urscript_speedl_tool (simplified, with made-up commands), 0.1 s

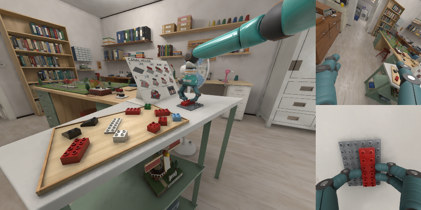R 175 175 579, 1 100 -1, -62 1 78, 27, tips 0 -22 129, 12 21 130, -12 21 130. L -332 -178 -350, -66 37 65, 54 -37 76, 126, tips 0 75 145, 12 -74 147, -12 -74 147. Base. Head -45 19. Camera 201, 0 33 95, 100 0 0

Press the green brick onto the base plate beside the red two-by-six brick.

right: speedl(in_tool([0.042, 0.016, -0.118, -0.49, -0.27, 0.21]), a=5)
right: rq_move(197)
right: set_thumb([0.000, 0.000, 0.000])
right: set_index([0.000, 0.000, 0.000])
right: set_middle([0.000, 0.000, 0.000])
left: speedl(in_tool([0.000, 0.000, 0.000, 0.00, 0.00, 0.00]), a=5)
left: rq_move(0)
left: set_thumb([0.000, 0.000, 0.000])
left: set_index([0.000, 0.000, 0.000])
left: set_middle([0.000, 0.000, 0.000])
set_base([0.000, 0.000, 0.00])
set_head([0.00, 0.00])
